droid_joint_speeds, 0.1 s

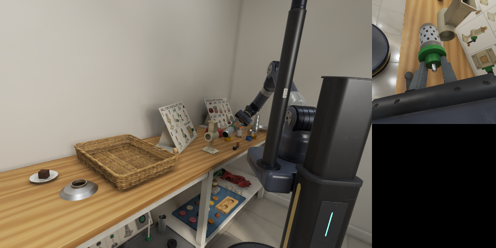R joints -2 60 69 44 82 -4, 522 174 934, -37 68 -64, 34 74 58, 29. Torso joints 550. Base. Camera -786 473 1252, 97 2 -24, 4 -100 8

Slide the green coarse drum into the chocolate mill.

[-0.03, 0.90, -1.28, 0.32, 0.80, 0.56, 1.00, 0.000, 0.000, 0.000, 0.00]
